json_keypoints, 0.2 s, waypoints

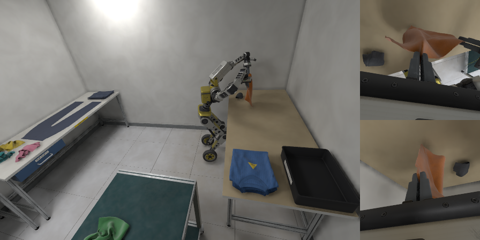R 395 -155 1123, 36 23 -90, -82 55 -18, 3. L 443 20 1210, 9 -35 -93, -56 -79 24, 4. Base. Camera -172 -1970 1913, -11 84 -54, 99 5 -13
{"right": {"points": [352.5, -183.0, 1231.3, 404.7, -161.1, 1124.9, 386.0, -148.6, 1120.8]}, "left": {"points": [432.2, 62.1, 1321.8, 436.3, 10.4, 1212.9, 449.9, 29.4, 1207.1]}, "base": [0.0, 0.0, 0.000]}

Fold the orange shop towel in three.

{"right": {"points": [347.6, -188.7, 1245.5, 391.2, -169.5, 1134.9, 373.7, -159.5, 1131.6]}, "left": {"points": [422.7, 58.3, 1317.8, 423.9, 9.4, 1207.6, 437.2, 26.0, 1202.6]}}
